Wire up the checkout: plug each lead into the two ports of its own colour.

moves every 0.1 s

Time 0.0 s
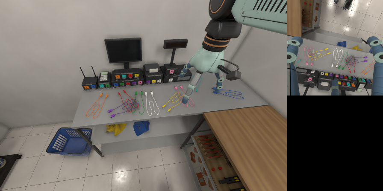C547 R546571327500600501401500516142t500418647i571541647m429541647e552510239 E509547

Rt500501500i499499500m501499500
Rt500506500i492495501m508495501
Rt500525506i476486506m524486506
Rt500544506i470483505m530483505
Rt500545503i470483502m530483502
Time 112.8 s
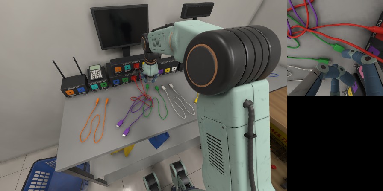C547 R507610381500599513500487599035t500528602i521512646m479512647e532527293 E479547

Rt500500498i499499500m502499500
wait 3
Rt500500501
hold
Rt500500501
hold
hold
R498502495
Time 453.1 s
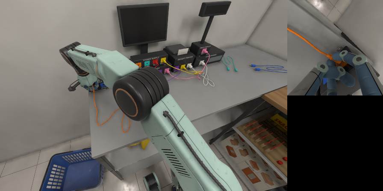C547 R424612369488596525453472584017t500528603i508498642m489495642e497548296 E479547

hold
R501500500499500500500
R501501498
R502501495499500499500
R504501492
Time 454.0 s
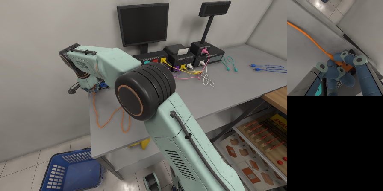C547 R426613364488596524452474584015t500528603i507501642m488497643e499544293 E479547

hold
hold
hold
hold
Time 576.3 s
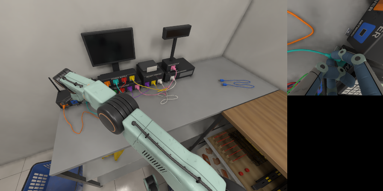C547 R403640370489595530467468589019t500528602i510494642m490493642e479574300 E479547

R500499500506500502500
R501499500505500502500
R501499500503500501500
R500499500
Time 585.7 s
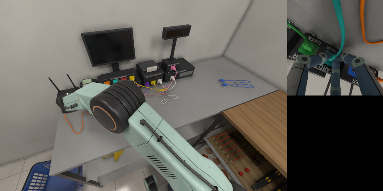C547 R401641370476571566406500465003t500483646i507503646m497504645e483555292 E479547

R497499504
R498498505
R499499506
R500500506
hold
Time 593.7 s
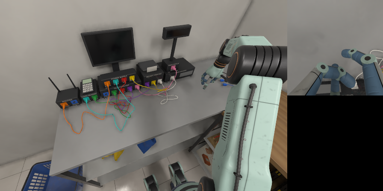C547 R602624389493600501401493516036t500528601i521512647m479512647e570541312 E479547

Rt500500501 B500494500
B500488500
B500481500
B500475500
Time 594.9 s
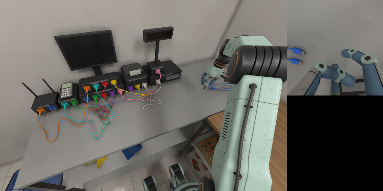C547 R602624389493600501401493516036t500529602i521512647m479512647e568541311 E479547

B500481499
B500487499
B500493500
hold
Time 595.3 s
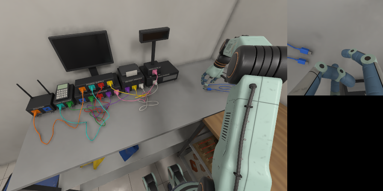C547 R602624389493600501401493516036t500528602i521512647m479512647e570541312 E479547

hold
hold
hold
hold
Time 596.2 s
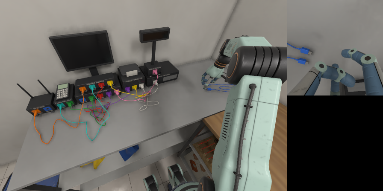C547 R603625389493600501401493515036t500529602i521512647m479512647e570542312 E479547

R517509509502497500500
R524511513502496500500
R529515516503496500500
R531517518503496499500
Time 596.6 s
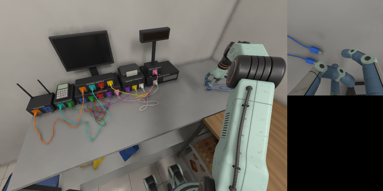C547 R614630395493600504401493510036t500528602i521512647m479512647e577550317 E479547

R531518518503496499500
R530518516503496500500
R525517514503497500500
R519515511503498500500
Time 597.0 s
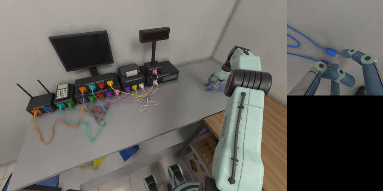C547 R626637402493599507400493504036t500529602i521512647m479512647e586566322 E479547

R512510508
R506506505
R503503502
R501501501
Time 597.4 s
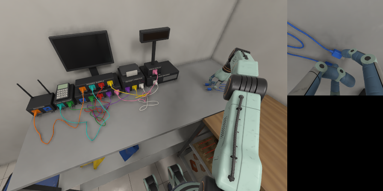C547 R628640403493599508400493504036t500528602i521512647m479512647e589573323 E479547

hold
hold
hold
R500502501
R501504502
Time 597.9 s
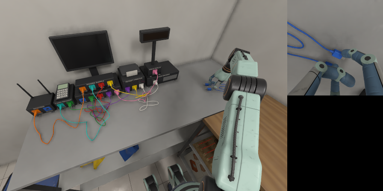C547 R628640404493599509400493504036t500528602i521512647m479512647e589573323 E479547

R502505502
R502504502
R502505502499500499500
R501505502
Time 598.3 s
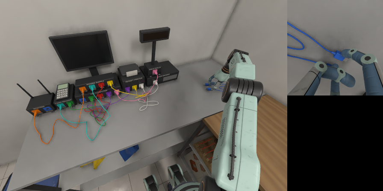C547 R629642405494600508400494504036t500529602i521512647m479512647e590577324 E479547

R501505502
R501505502
R501505501
R501505501
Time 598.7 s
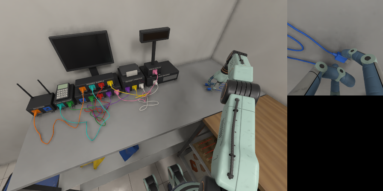C547 R630644405494600508400494504036t500528602i521512647m479512647e591580325 E479547

R500505500
R500506500
R500505500
R500504500
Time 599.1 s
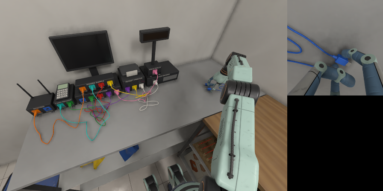C547 R630647405494600508400494504036t500529602i521512647m479512647e591581325 E479547

R500504500
R500504500
R500500500i500501500
Ri501501501
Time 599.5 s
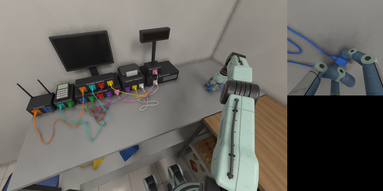C547 R630647405494600508400494504035t500528602i521512646m479512647e591581325 E479547

hold
hold
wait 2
R500500500
R500499500
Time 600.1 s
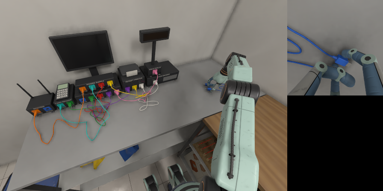C547 R630647405494600508400494504036t500528602i521512647m479512647e591581325 E479547

Ri501500501
hold
Ri500499500
Ri499500499
Ri491495499m508496500
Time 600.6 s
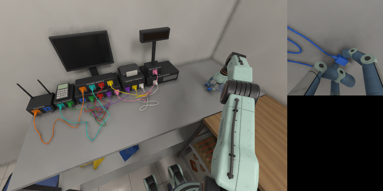C547 R630647405494600508400494504036t500528602i522512647m479512647e591581325 E479547

Ri479488492m521488492
Ri479488491m521488491
Ri478488488m522488488
Ri475492485m525492485
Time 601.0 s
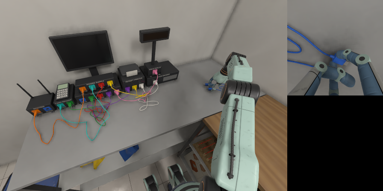C547 R630647405494600508400494504022t500529602i514502645m486502645e591581325 E479547

Ri475495486
Ri476497487m524497487
hold
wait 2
R498495498
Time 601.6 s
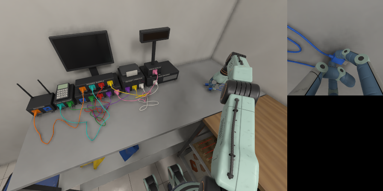C547 R630647405494600508400494504022t500528602i514500644m486500645e591581325 E479547

R494488496
R485481490
R475478484499500501500
R465479478
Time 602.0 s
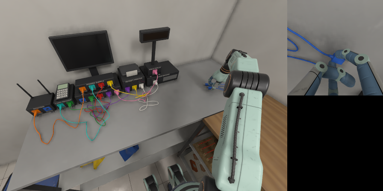C547 R623640401493599507400493504021t500528602i514500644m486500645e585565322 E479547

R460483474499501501500
R457488472498501501500
R457491472
R456493473498500501500
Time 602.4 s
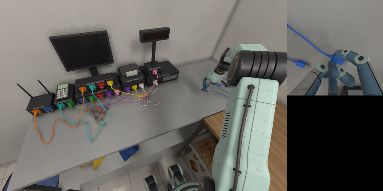C547 R605634390492600507400492505021t500528602i514500644m486500645e572544313 E479547

R457494473498500502500
R456494473498500502500
R456494473498500501500
R456494473498500501500
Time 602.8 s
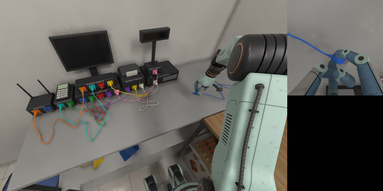C547 R586632378491599505401491505021t500529602i514500644m486500645e561531304 E479547

R457494473498500502500
R457494474
R457494474498500501500
R458494474498501501500
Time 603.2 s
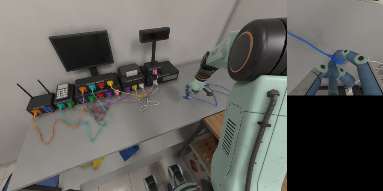C547 R567629367490599503401489506021t500528602i514500644m486500645e552523294 E479547

R459494475
R465495479499500502500
R473496483
R482498488
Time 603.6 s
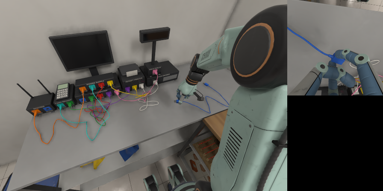C547 R552627357488599502401488506021t500529602i514500644m486500645e546518285 E479547

R489499493499500500500
R495499497
R499500500499500501500
hold
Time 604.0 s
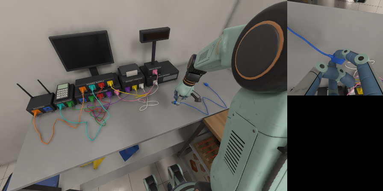C547 R549627356488599501401488506021t500528602i514500644m486500645e545517283 E479547

R500500500
hold
B500503500
B500507500
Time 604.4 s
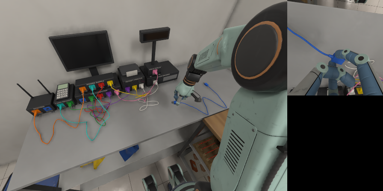C547 R549627355487599501401487507021t500528602i514500644m486500645e545517283 E479547

B500512500
B500517500
B500521500
B500526500
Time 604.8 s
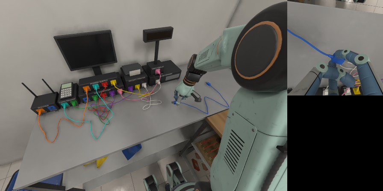C547 R549627355487599501401487507021t500529602i514500644m486500645e545517283 E479547

B500529500
B500532501
B500534501
B500536500
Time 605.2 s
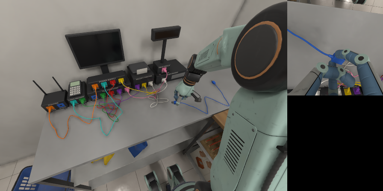C547 R549627355487599501401487507021t500528602i514500644m486500645e544517283 E479547

B500537500
R500500500 B500537500
B500537500
B500536500
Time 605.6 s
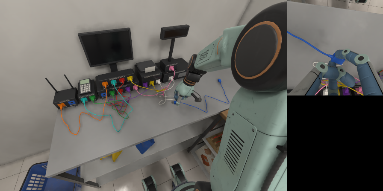C547 R549627355487599501401487507021t500529602i514500644m486500645e545517283 E479547

B500534501
B500532501
B500528500
B500525500
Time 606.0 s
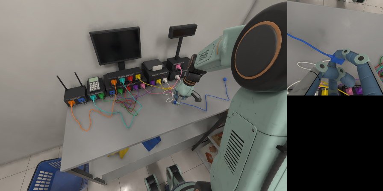C547 R549627356487599501401487507021t500528602i514500644m486500645e546517283 E479547

B500521500
B500517500
B500512500
B500507500
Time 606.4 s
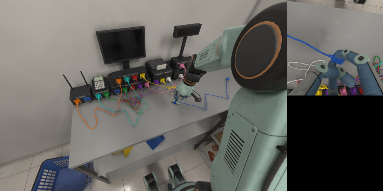C547 R549627356487599501401487507021t500528602i514500644m486500645e546517283 E479547

hold
hold
hold
hold
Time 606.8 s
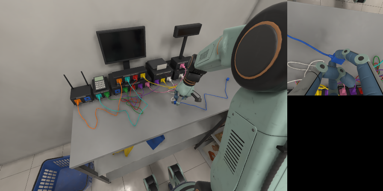C547 R549627355487599501401487507021t500529602i514500644m486500645e545517283 E479547

R494500498
R486499496
R473498492
R462498488
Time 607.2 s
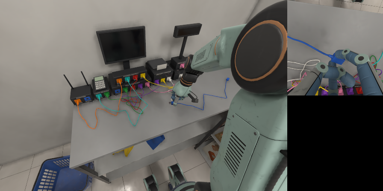C547 R543626354487599501401487507021t500528602i514500644m486500645e544516281 E479547

R455497486
R451497485
R450496485500500500500
R450497484
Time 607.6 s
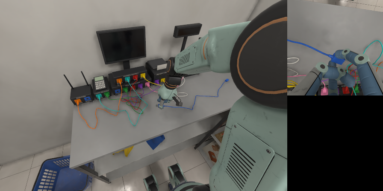C547 R522625348488599501401488507021t500529602i514500644m486500645e540514276 E479547

R449497484
R449497485
R450497486
R450498487
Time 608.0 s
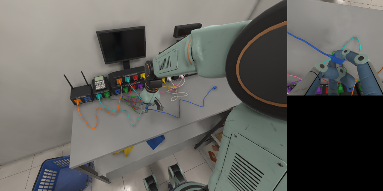C547 R500624341488599501401488507021t500528602i514500644m486500645e537514274 E479547

R448499488
R448500491
R448502494
R448503497
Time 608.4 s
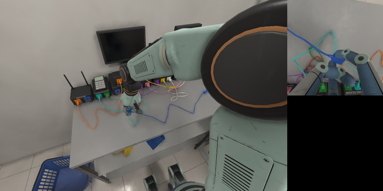C547 R477624337488599501401488507021t500528602i514500644m486500645e530517277 E479547

R448504499500500500500
R447506501
R448507505
R448508507
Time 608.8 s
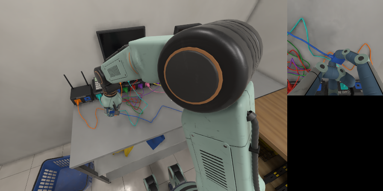C547 R454626337489599501401489507021t500529602i514500644m486500645e518524285 E479547

R449509509
R449510510
R449510510
R449509510
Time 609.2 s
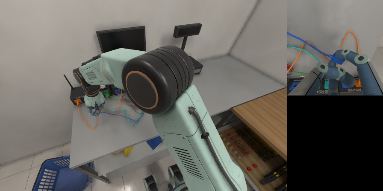C547 R432630341489599501401489507021t500528602i514500644m486500645e503536291 E479547

R450509510
R452509509
R458508508
R467506507
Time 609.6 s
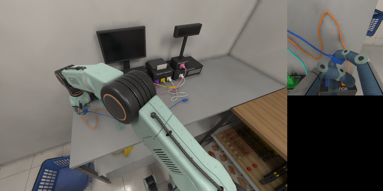C547 R412633345489599500401489507021t500529602i514500644m486500645e488553296 E479547

R478504505
R487503503501501501500
R496502505501507501500
R503503507500515502500
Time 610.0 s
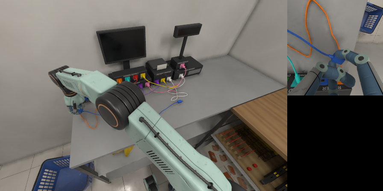C547 R405635347488599502401488511021t500528602i514500644m486500645e484561297 E479547

R507504509501523503500
R508505510501527502500
R507505510501529502500
R506505511502529502500
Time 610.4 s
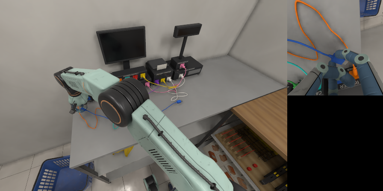C547 R408637351486599508413484547021t500528602i514500644m486500645e486557297 E479547

R504504512502529502500
R503504513502529502500
R501505513503529502500
R499505513503528502500
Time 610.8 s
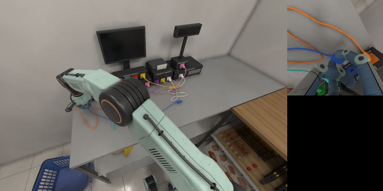C547 R410639356488598515437480575021t500529602i514500644m486500645e486558298 E479547

R497504513502524501500
R496503514501518500500
R497503511501509500500
R498502508
